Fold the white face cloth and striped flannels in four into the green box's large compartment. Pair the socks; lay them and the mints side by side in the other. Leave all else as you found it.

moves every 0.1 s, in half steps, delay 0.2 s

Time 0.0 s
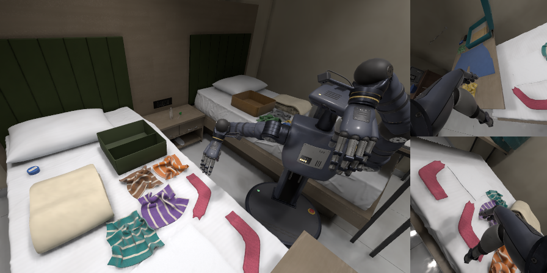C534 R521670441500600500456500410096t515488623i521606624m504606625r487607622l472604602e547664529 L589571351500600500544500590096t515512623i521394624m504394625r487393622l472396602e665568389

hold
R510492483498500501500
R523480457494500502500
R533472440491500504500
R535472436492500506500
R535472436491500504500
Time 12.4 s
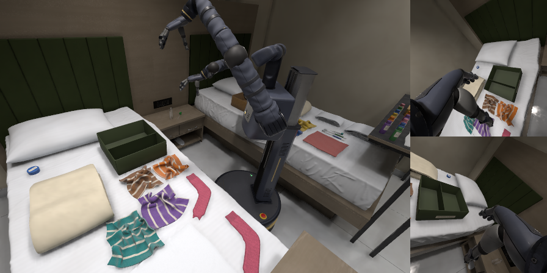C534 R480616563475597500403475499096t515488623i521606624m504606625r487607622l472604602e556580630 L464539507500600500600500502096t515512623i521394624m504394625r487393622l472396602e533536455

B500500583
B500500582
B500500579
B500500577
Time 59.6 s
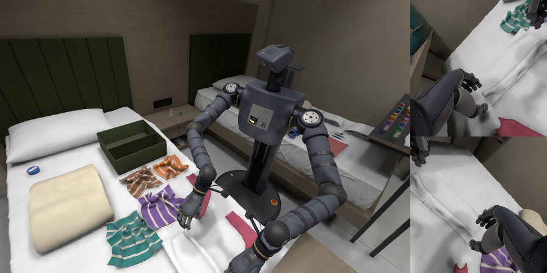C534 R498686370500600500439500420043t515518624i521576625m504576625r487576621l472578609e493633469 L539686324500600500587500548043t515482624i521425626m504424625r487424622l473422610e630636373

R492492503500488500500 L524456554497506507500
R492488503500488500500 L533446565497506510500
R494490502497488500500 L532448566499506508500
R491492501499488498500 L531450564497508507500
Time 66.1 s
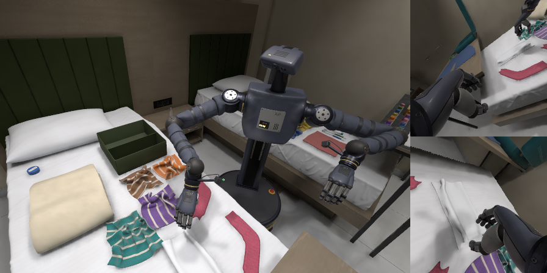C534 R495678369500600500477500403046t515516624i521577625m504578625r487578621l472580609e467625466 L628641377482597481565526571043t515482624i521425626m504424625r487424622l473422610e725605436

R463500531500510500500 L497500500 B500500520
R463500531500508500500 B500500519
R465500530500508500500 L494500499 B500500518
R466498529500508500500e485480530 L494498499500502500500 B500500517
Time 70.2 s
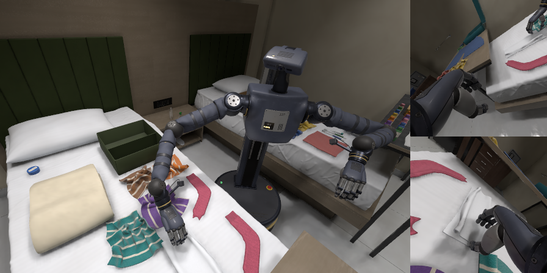C534 R484696363510599489563485424046t515516624i521577625m504578625r487578621l472580609e469628458 L644641382485597478555526579043t515482624i521425626m504424625r487424622l473422610e732612454

R500524500
R500524500
R500518500
R500512500
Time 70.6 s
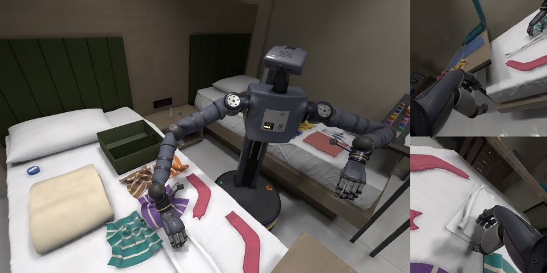C534 R484702363509599489564485425046t515516624i521577625m504578625r487578621l472580609e470631457 L644641382485597478555526579043t515482624i521425626m504424625r487424622l473422610e732612454

R500508500
R500508500
hold
hold
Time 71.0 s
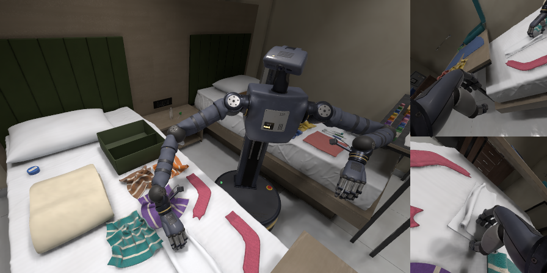C534 R484705363510599489564485425046t515516624i521577625m504578625r487578621l472580609e471633457 L644641382485597478555526579043t515482624i521425626m504424625r487424622l473422610e732612454

hold
R502506499498500497500t500505500i500495500m500495500r500495500l500496500
R503506498494500495500
R503506498494500495500m500495500r500495500l500496500
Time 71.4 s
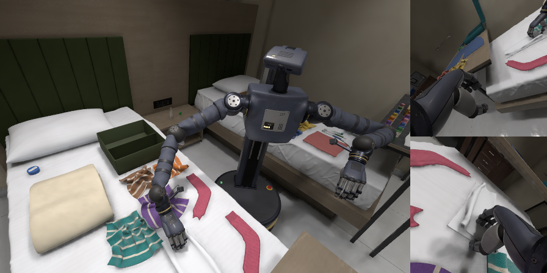C534 R484706363509599489564485425046t515517624i521577625m504578625r487578621l472580609e471633456 L644641382485596478555526579043t515482624i521425626m504424625r487424622l473422610e732612454

R505506497497500495500t500505500i500496500m500495500r500495500l500496500
R507508495495500496500i500496500m500495500r500495500l500495500
R507508495494500495500t500504500i500496500m500495500r500496500
R505508497494500495500t500504500i500496500m500495500r500496500l500495500
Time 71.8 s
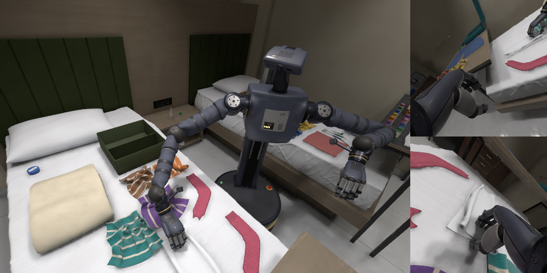C534 R484705362513598485563481425036t515520624i521571625m504571625r487571621l472574609e472634457 L644641382485596478555526579043t515482624i521425626m504424625r487424622l473422610e732612454

R505508497494500495500t500505500i500496500m500495500r500496500l500495500
R505508497493498493500t500505500i500496500m500495500r500496500l500495500
R505510497493498493500t500505500i500496500m500495500r500496500l500494500
R507510495491500491500t500505500i500496500m500495500r500496500l500494500e507512500
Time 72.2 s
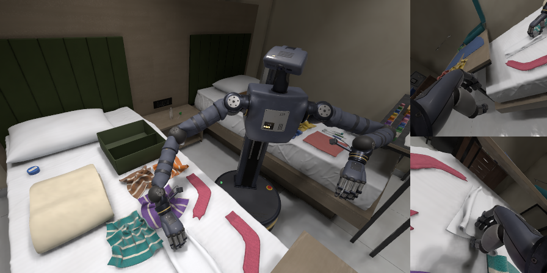C534 R485705361516597481562475426027t515524624i521566625m504564625r487565621l472568609e472635458 L644641382485596478555526579043t515482624i521425626m504424625r487424622l473422610e732612454

R508510497491500491500t499504500i500496500m500495500r500496500l501494500
R505508497493500493500t500504500i500496500m500495500r500495500l501494500
R505506497t500503500i500495500m500495500r500495500l500494500
R507506495t500503500i500495500m500495500r500495500l500494500
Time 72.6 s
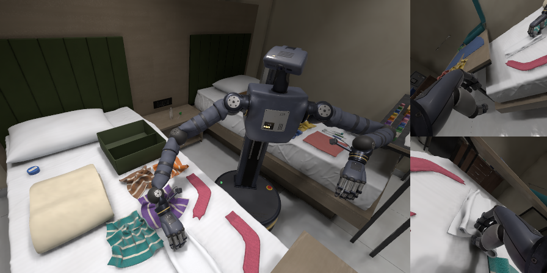C534 R486705360521595476561468428016t515529624i521562625m504559625r487561621l472561609e473637458 L644641382485596478555526579043t515482624i521425626m504424625r487424622l473422610e732612454

R507504495t500503500i500495500m500495500r500495500l500494500
Rt500504501i500495500m500494500r500495500l500494500
R503502498i500495500m500494500r500495500l500495500
Rt500505500i500494500m500494499r500495500
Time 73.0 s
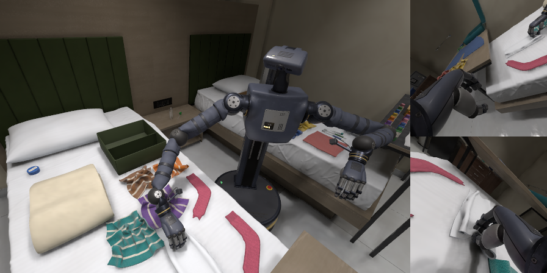C534 R487705359522594474561466428007t515533624i521556626m504553626r487554622l472553610e474638457 L644641382485597478555526579043t515482624i521425626m504424625r487424622l473422610e732612454

Rt500508499i500494499r500495500
Rt500506499m500497499
Rt501521493i499490496m501493496
Rt504536484i498482492m501488494
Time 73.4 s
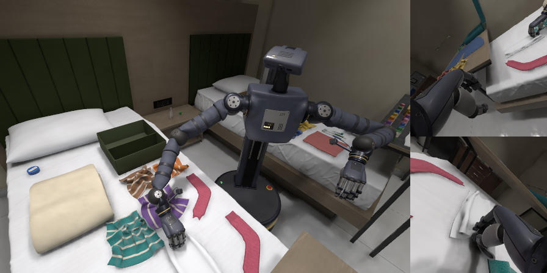C534 R487705359522594474561466428003t515533626i521552626m504550627r487549622l472549610e474638457 L644641382485596478555526579043t515482624i521425626m504424625r487424622l473422610e732612454

Rt506546475i497476488m502485492
hold
Rt506543476
hold
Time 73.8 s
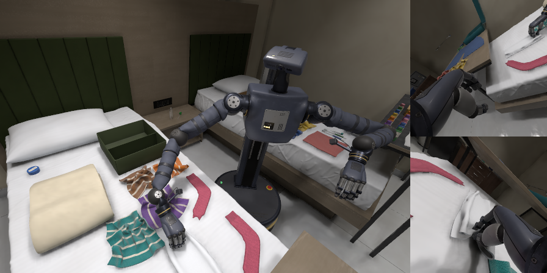C534 R487705359522594474561466428000t516537625i522552626m502549626r487547622l472549610e474638457 L644641382485597478555526579043t515482624i521425626m504424625r487424622l473422610e732612454

hold
hold
Rt505543475i496474487
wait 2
R502496499
R503488498501500502500
R503484498502500503500
R500482497
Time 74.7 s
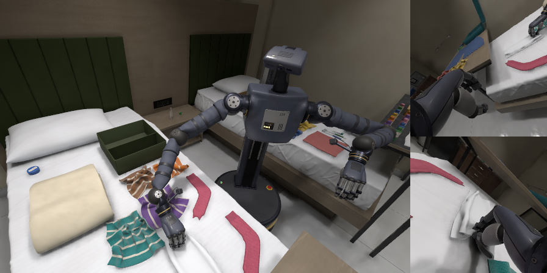C534 R487705359522594474561466428000t515537625i522552626m502549627r487547622l472549610e474638457 L644641382485597478555526579043t515482624i521425626m504424625r487424622l473422610e732612454

R503480498503500500500
R503480498504500502500
R509466496505508504500
R515452494505516504500
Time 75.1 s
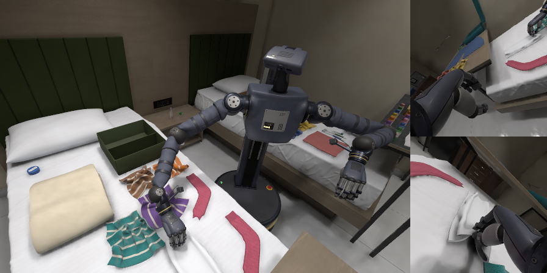C534 R488701358521595476561469428000t515537625i522552626m502549627r487547622l472549610e473636458 L644641382485597478555526579043t515482624i521425626m504424625r487424622l473422610e732612454

R520446493505518504500
R521446492507518503500
R521448492507518503500e481450501
R520446493507518503500
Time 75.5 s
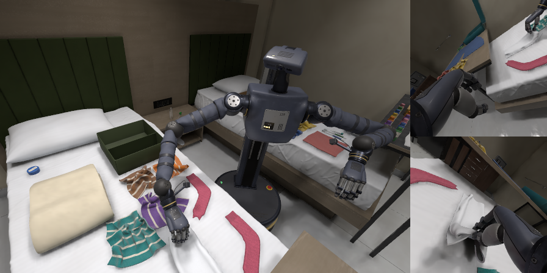C534 R490692357516596478555473421000t515537625i522552626m502549627r487547622l472549610e468629460 L644641382485597478555526579043t515482624i521425626m504424625r487424622l473422610e732612454

R520446493507518503500
R521446492507518503500
R521446492507518503500
R518450495505518504500
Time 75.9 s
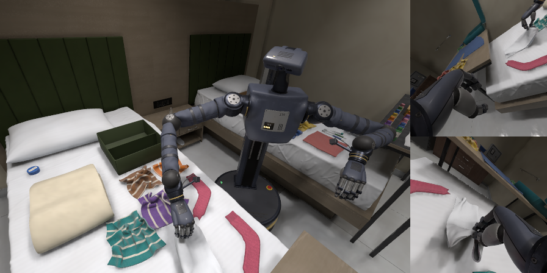C534 R495680355510598481543479412000t515538625i522551626m502549627r487547622l472549610e465619460 L644641382485597478555526579043t515482624i521425626m504424625r487424622l473422610e732612454

R510470497504512502500
R503490498
hold
hold
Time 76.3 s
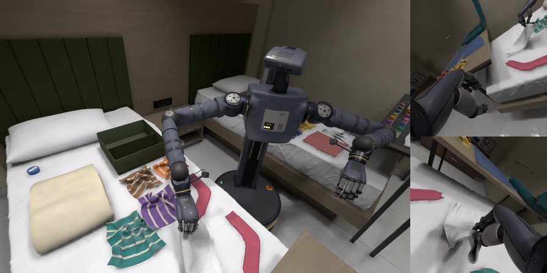C534 R498671355506598484534483408000t515538625i522551626m502549627r487547622l472549610e464614459 L644641382485597478555526579043t515482624i521425626m504424625r487424622l473422610e732612454

hold
hold
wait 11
R509480499501506502500
R519460496501512502500
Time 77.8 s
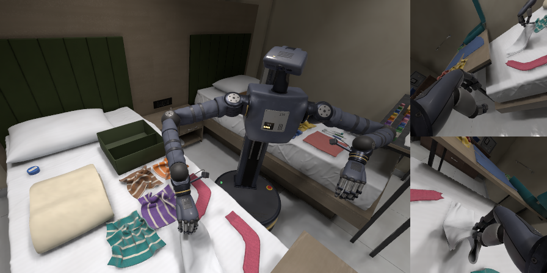C534 R498671354507598484534483408000t515538625i522551626m502549627r487547622l472549610e464614459 L644641382485597478555526579043t515482624i521425626m504424625r487424622l473422610e732612454

R524450495501514502500
R524452495501514502500
R523454494503514500500
R523456494503514500500
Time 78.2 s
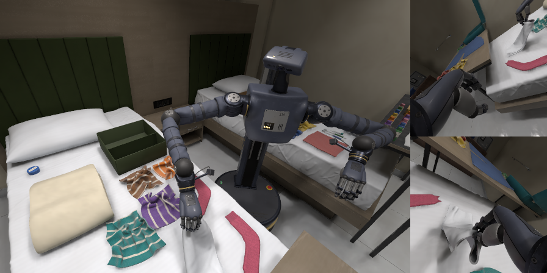C534 R501666354505599484529483406000t515538625i522551626m502549627r487547622l472549610e464612458 L644641382485597479555526579043t515482624i521425626m504424625r487424622l473422610e732612454

R523454494502514499500
R524452495502514499500e506486481
R524452495501514502500e506486481
R522454497501514502500e506486481
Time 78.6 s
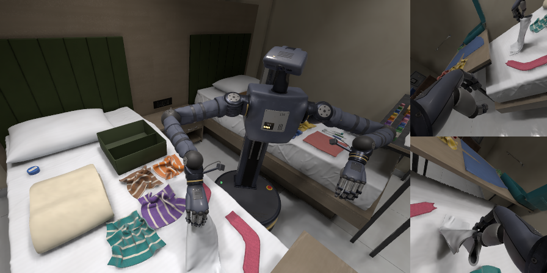C534 R506656353503599485519485403000t515538625i522551626m502549627r487547622l472549610e465611455 L644641382485597479555526579043t515482624i521425626m504424625r487424622l473422610e732612454

R519458509500514500500
R513460522498514501500
R509462530498514501500
R510462532497516500500
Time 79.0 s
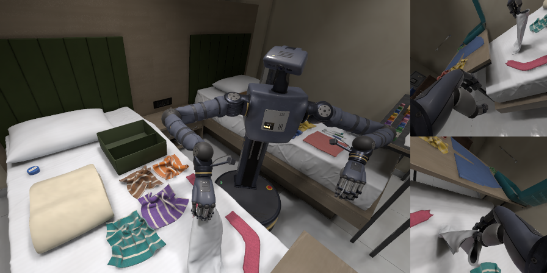C534 R510646352501599486509485401000t514538625i522551626m502549627r487547622l472549610e466608452 L644641382485597479555526579043t515482624i521425626m504424625r487424622l473422610e732612454

R511462529497516500500
R511462529498514501500
R511462529498514501500
R511462529497516500500
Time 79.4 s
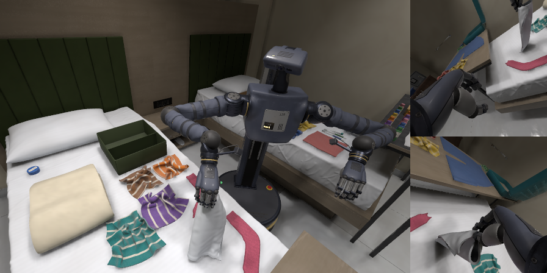C534 R513636359499599483496483402000t514538625i522551626m502549627r487547622l472549610e465606454 L644641382485597479555526579043t515482624i521425626m504424625r487424622l473422610e732612454

R511462529497516500500
R512462531498514501500
R514460530498514501500
R511464526498514501500
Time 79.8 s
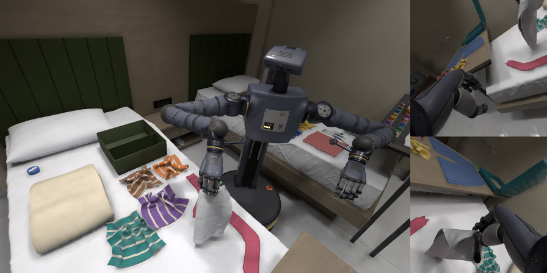C534 R515628365497598481485481403000t514538625i522551626m502549627r487547622l472549610e465603455 L644641382485597479555526579043t515482624i521425626m504424625r487424622l473422610e732612454

R506478515498510501500
R502494506500504500500
hold
hold
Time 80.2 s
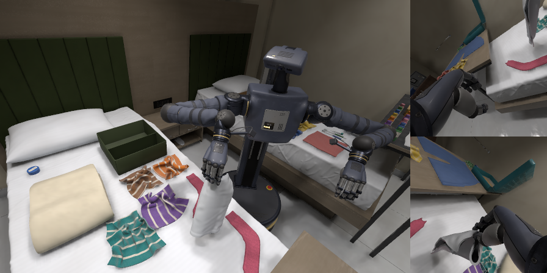C534 R517621370494598480476479405000t514538625i522551626m502550627r487547622l472549610e465601453 L644641382485597478555526579043t515482624i521425626m504424625r487424622l473422610e732612454

hold
hold
hold
hold
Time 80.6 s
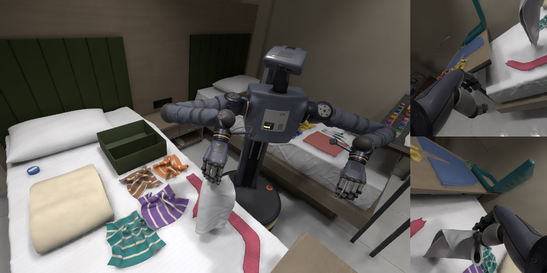C534 R517621371495598480475479405000t514538625i522551626m502550627r487547622l472549610e465601453 L644641382485597478555526579043t515482624i521425626m504424625r487424622l473422610e732612454

hold
hold
hold
hold
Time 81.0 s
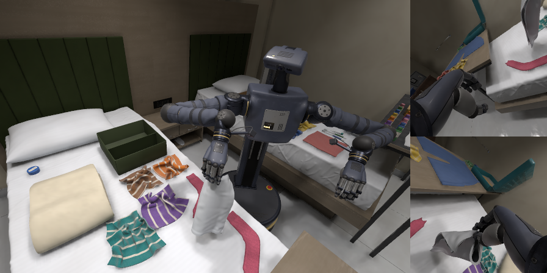C534 R517621371495598480475479405000t514538625i522551626m502550627r487547622l472549610e465601453 L644641382485597478555526579043t515482624i521425626m504424625r487424622l473422610e732612454

hold
hold
hold
hold
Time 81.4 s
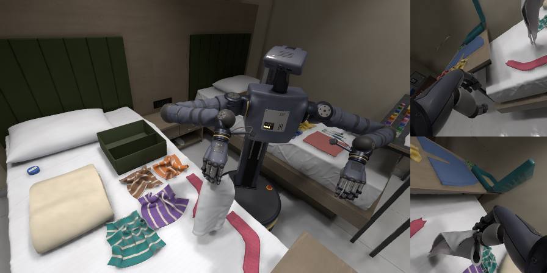C534 R517621371495598480475479405000t514538625i522551626m502550627r487547622l472549610e465601453 L644641382485597479555526579043t515482624i521425626m504424625r487424622l473422610e732612454

hold
hold
hold
hold
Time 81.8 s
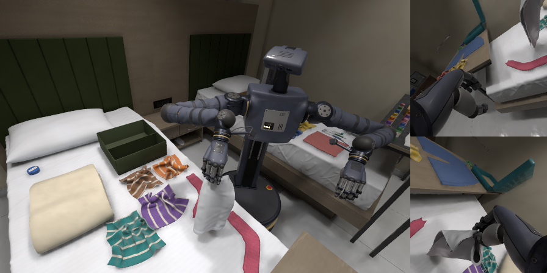C534 R517621371495598480475479405000t514538625i522551626m502550627r487547622l472549610e465601453 L644641382485597479555526579043t515482624i521425626m504424625r487424622l473422610e732612454

hold
hold
hold
hold
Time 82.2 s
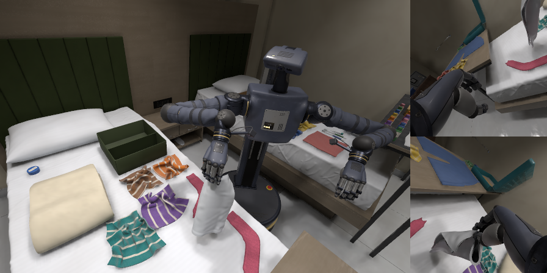C534 R517621371495598480475479405000t514538625i522551626m502550627r487547622l472549610e465601453 L644641382485597478555526579043t515482624i521425626m504424625r487424622l473422610e732612454

hold
hold
hold
hold
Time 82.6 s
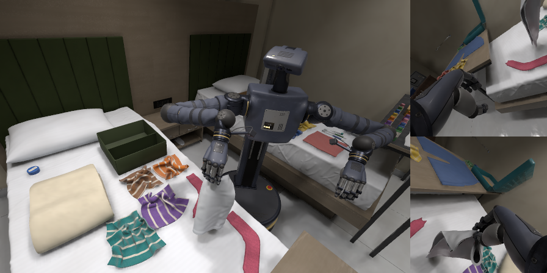C534 R517621371495598480475479405000t514538625i522551626m502550627r487547622l472549610e465601453 L644641382485597478555526579043t515482624i521425626m504424625r487424622l473422610e732612454

hold
hold
hold
hold
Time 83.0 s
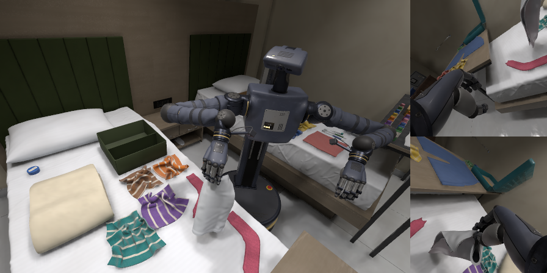C534 R517621371495598480475479405000t514538625i522551626m502550627r487547622l472549610e465601453 L644641382485597478555526579043t515482624i521425626m504424625r487424622l473422610e732612454

hold
hold
hold
hold
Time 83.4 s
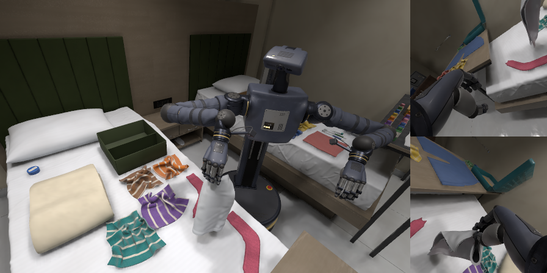C534 R517621371495598480475479405000t514538625i522551626m502550627r487547622l472549610e465601453 L644641382485597478555526579043t515482624i521425626m504424625r487424622l473422610e732612454

hold
hold
hold
hold
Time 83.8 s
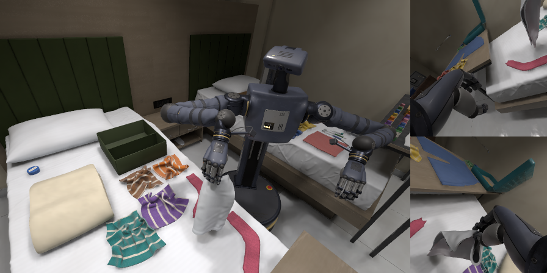C534 R517621371495598480475479405000t514538625i522551626m502550627r487547622l472549610e465601453 L644641382485597478555526579043t515482624i521425626m504424625r487424622l473422610e732612454

hold
hold
hold
hold
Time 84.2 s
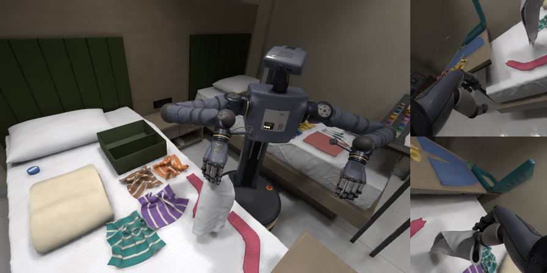C534 R517621371495598480475479405000t514538625i522551626m502550627r487547622l472549610e465601453 L644641382485597478555526579043t515482624i521425626m504424625r487424622l473422610e732612454

hold
hold
hold
hold
hold
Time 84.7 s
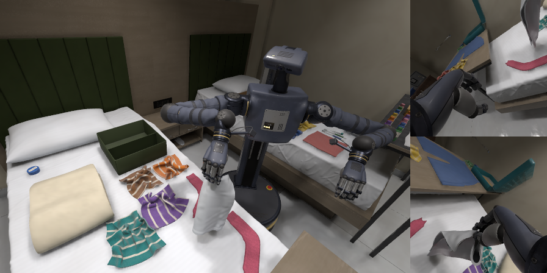C534 R517621371495598480475479405000t514538625i522551626m502550627r487547622l472549610e465601453 L644641382485597478555526579043t515482624i521425626m504424625r487424622l473422610e732612454

hold
hold
hold
hold
hold
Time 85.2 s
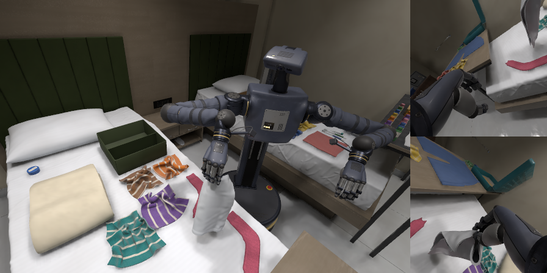C534 R517621371495598480475479405000t514538625i522551626m502550627r487547622l472549610e465601453 L644641382485597479555526579043t515482624i521425626m504424625r487424622l473422610e732612454

hold
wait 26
R479490512497500500500
R457480526494500502500
R447474532494500502500
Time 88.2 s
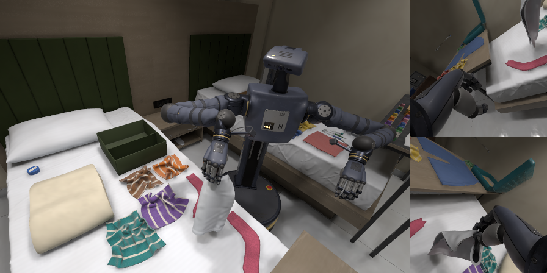C534 R517621371495598480475479405000t514538625i522551626m502550627r487547622l472549610e465601453 L644641382485597478555526579043t515482624i521425626m504424625r487424622l473422610e732612454

R446476531494500502500
R448476530494500502500
R448478530494500502500
R448478530493500500500
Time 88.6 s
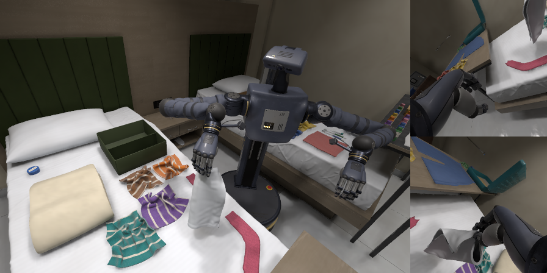C534 R507616376493597475476475406000t514538625i522551626m502550627r487547622l472549610e461600466 L644641382485597478555526579043t515482624i521425626m504424625r487424622l473422610e732612454

R449478531493500500500
R449478531494500502500
R448476530494500502500
R448476530494500502500
